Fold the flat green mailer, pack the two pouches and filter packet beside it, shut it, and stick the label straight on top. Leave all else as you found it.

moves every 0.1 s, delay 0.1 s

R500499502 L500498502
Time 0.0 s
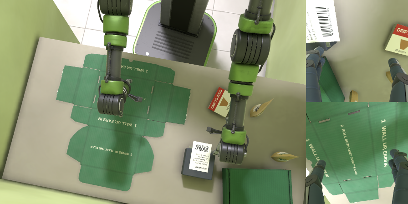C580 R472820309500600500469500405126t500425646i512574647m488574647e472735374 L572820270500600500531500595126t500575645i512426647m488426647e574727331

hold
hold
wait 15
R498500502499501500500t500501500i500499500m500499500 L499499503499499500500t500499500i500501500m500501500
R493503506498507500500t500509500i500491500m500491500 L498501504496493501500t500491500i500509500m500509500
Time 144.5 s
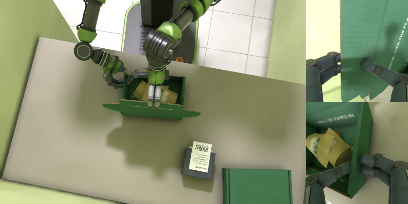C580 R472831325540578451409538486012t500485630i512514631m488514631e455758426 L502774293492548413504588548019t500518630i512482631m488482631e554756401

Rt500518487i500486492m500486492 L501499505t500494496i500505497m500505497
L501499505t500487491i500510494m500510494
L501499505499500500500t500483488i500514492m500514492
L501500504t500487491
L501501506498500500500t500490496i500513494m500512494
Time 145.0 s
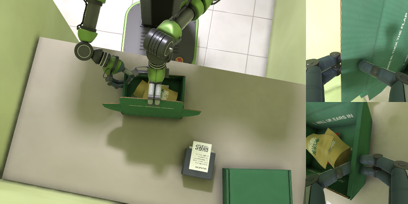C580 R472832325539578451408537486009t500487628i512513630m488513630e455758426 L502774294493548413504588548005t500509623i512487629m488487629e555757402

L502502510496500501500t500493499m500512494
L502505515495500501500t500495501i500513493m500513493
L502507520493500501500t500495501i500514492m500514492
L502512522488500501500t500494500i500515491
L503519523481500501500
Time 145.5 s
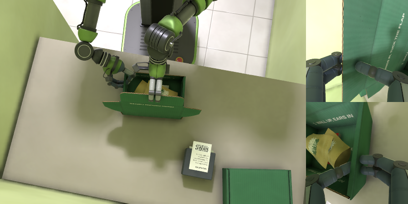C580 R472832325539578451408537487009t500487628i512513630m488513630e455758426 L503775299492543410503590543001t500506623i512488630m488488629e559758409

L503526522473500502500
L503531520468500503500t500496500m500515491
L503531516464500503500t500494499i500513493m500513493
L503531514463501504500t500493498i500512494m500512494
L501527511469502503500t500492496
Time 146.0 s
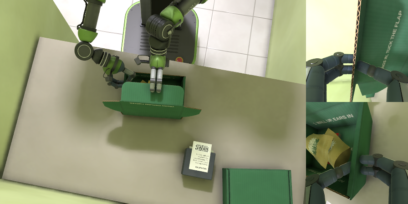C580 R472832325539578451408537487009t500486628i512513630m488513630e455758426 L504783306494505400501600505000t500506626i512491628m488491628e570758421

L500520509481503502500
hold
hold
hold
hold
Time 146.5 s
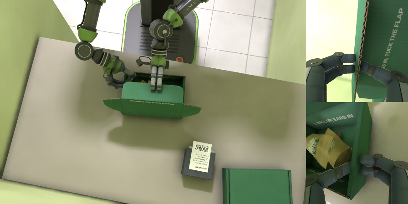C580 R472832325539578451408537487009t500487628i512513630m488513630e455758426 L504788308492482402498598482000t500507627i512491629m488491629e571758421

hold
hold
hold
R501498500
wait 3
L501512496491500501500
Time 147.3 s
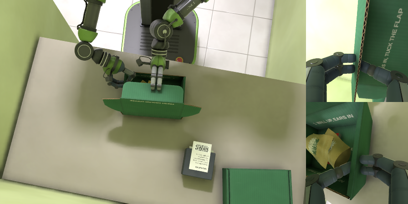C580 R472831325539578451408537487009t500487628i512513630m488513630e455758426 L504788308492482402498598482000t500507627i512491629m488491629e571758421

L500519493483500502500
L499520494484501502500
L500513497492501501500t500492495i500510494m500510494
L501498501506500499500t500497498i500504498m500504498
Rt500516489i500487493 L501484505517500498500t500500499i500500499m500500499
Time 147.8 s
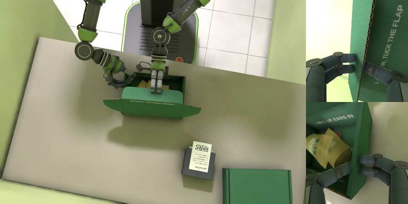C580 R472831325539578451408537487009t500486628i512513630m488513630e455758426 L504791306492468406497595468001t500508629i512490629m488490629e567758418

Rt500508495i500493497m500493496 L501480506521500498500t500501499i500498500m500498500
R500498501t500499500i500500501m500499500 L500483505517501498500t500503499i500497500m500497500
Rt500498500i500502500m500501500 L499487503512502499500t500504500i500496500m500496500
Rt500497500i500503500m500503500 L499491501509501499500t500512501i500489500m500489500
R500498501t500497500i500504500m500504500 L499492499507501499500i500488500m500488500
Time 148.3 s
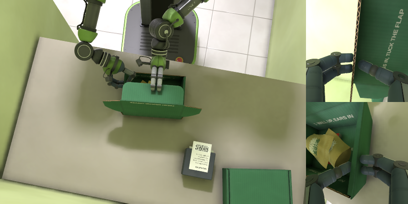C580 R472831325539578451408538486013t500484629i512514631m488514630e455758426 L504786307492490401499599490012t500513628i512484630m488484630e571758422

Rt500495500i500505500m500505500 L499492499507500499500t500509501i500489500m500489500
R496489502t500492500i500509500m500509500 L500492499506500500500i500493501m500493501
R490475502t500495500i500505500m500505500 L500492499506500500500t500504501i500498501m500498501
R478462503496497502500t500493500i500508500m500508500 L502491509507500499500t500508500i500496500m500496500
R465455504490493505500t500490500i500510500m500510500 L503490525507500499500t500505500i500501500m500501500
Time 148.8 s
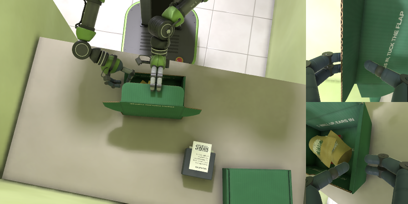C580 R469825325540577451408538485029t500476629i512523631m488523630e455758427 L504783307491499400500600499034t500524630i512473631m488473631e571758422

R455455500484488508500 L509491536509500501500t500509500i500493502m500493502
R452457493479485511500 L517493538511500505500
R455461477477484512500m500503500 L531499529515501512500i500496500m500496500
R462465461476483512500 L545506519518501518500
R469468446476483512500 L555509511521501523500
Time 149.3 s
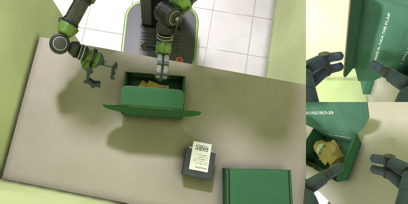C580 R451808319541567438410518460047t500467629i512532631m488532631e452758421 L512782319490516402490598517047t500532629i512468631m488468631e581755432

R474471438476483512500 L560511508522500525500i500500499
R481477448480486510500 L560510506522500527500
R489485468 L559510505522500527500
R495493487494496503500 L554510498522501528500
L547510488522501528500
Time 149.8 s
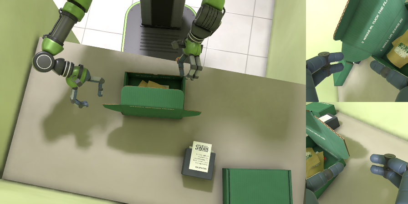C580 R444799301546556431418496443047t500467629i512532631m488532631e444755405 L536788322479541411457578546047t500533629i512468631m488468631e570752448

L539511473522501528500
L533513459522501528500
L529515450522501527500
L526515445523501527500
R501499501 L525516444523501526500
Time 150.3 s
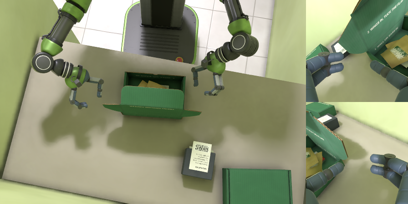C580 R444799300546556430418496443047t500467629i512532631m488532631e444755405 L549795306458554427435538565048t500533629i512468631m488468631e563758420

L524515444523501526500
L519511456519501521500
L512506473512500513500
R500499501
hold
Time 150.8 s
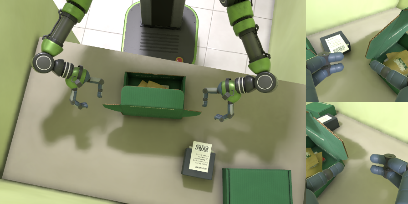C580 R445799300545556430418495443047t500467629i512532631m488532631e444755405 L556800290443556440429504571048t500533629i512468631m488468631e572755393

hold
hold
hold
hold
R500500500 L499500501
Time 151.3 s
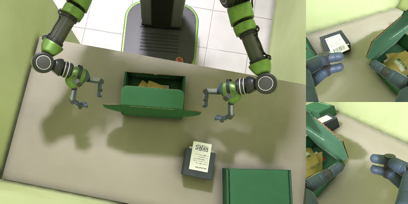C580 R444799300546556430418496443047t500467629i512532631m488532631e444755405 L556800290443556440429504570048t500533629i512468631m488468631e572755393

L499500501
R500500501
hold
hold
R512500498501499500500 L491500503501499500500
R524500495 L482500505
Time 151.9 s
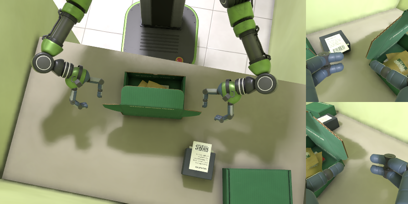C580 R445799300546556431418496443047t500467629i512532631m488532631e444755405 L555800290443556440429504570048t500533629i512468631m488468631e572755393

R531501492501499499500 L475501504501499501500
R531503492 L473502500
R530504491 L471504498
R528505491t500504501i500496500m500496500 L472505497t500496500i500504500m500504500
R520503494i500495500m500495500 L480504498t500495500i500505500
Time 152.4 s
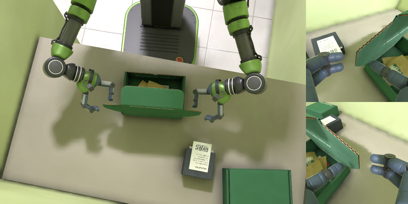C580 R457801296547556432419497442046t500468629i512531631m488531631e447756405 L544801290443556440428503570047t500532629i512468631m488469631e569756395

R511501498t500505500i500495500m500495500 L489502500t500495500i500505500m500505500
R504500501t500505500i500495500m500495500 L496500502t500495500i500505500m500505500
R502500503t500505500i500495500m500495500 L498499503t500495500i500505500m500505500
Rt500505500i500495500m500495500 L499499504t500495500i500505500m500505500
R501499503t500505500i500495500m500495500 Lt500495500i500505500m500505500
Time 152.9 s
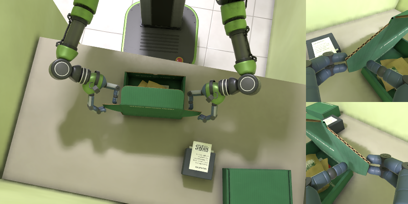C580 R460801296547556432419497442031t500475630i512524631m488524631e448756405 L541802290443556440428503570031t500524629i512476631m488476631e569756395

R501499503t500505500i500495500m500501500 L500499503t500495500i500505500m500505500
Rt500505500i500495500m500502500 L500499503t500495500i500505500m500500499
R500500503t500505500i500495500 L500499503500499500500t500495500i500505500
R500499503t500505500i500495500 L500499503t500495500i500505500m500498500
R500499504t500505500i500495500 L500499503t500495500i500505500m500499500
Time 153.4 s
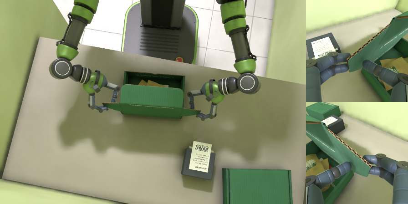C580 R460802297547556432419497442022t500482630i512517631m488525631e448756405 L541802291444556439428503569021t500518629i512482631m488477630e568756396

Rt500505500i500495500 L500499503t500495500i500505500
R501500503t500505500i500495500 L500500503t500495500i500505500
R501499503t500505500i500495500 L500500503t500495500i500505500
R501499503t500505500i500495500 L500500503t500495500i500505500
R501499504500501500500t500500499i500495500 L500499504500499500500t500495500i500505500
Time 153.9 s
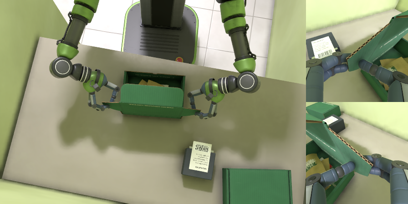C580 R461802298547556432419497442012t500489630i512511631m488525631e448756406 L541802292444556439428503569011t500511630i512489631m488476631e568756397

R503500507500505500500t500503498i500498498m500497499 L498499509500495500500t500497498i500502498m500503499
R507500511500510500500t500509494i500493495m500492497 L495500513500490500500t500492493i500507495m500508497
R512501517500517500500t500514490i500490493m500488495 L491501519500483500500t500487489i500512492m500513495
R516501521499523500500t500514490i500488492m500487495 L488501523499477500500t500487489i500513492m500513494
R520501520498529499500t500511493i500486492 L484501524498472501500t500489493i500513493m500513495
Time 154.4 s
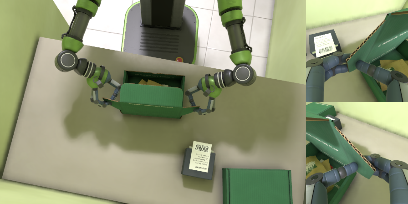C580 R463802302535556425411497455001t500496625i512509630m488519628e452758418 L539802296454557431418503557002t500505625i512491630m488481629e565758409

R523501518497533498500t500509495 L480501522497467503500t500491495i500513492m500510496
R526501514496535497500i500484492m500495499 L477502518496465504500i500514493m500507499
R529502511494535497500t500509496i500483491 L475503516495465505500t500491495i500515492
R528505512492529497500 L476505517493471505500
R525509515489521497500i500482489 L480509519490479505500
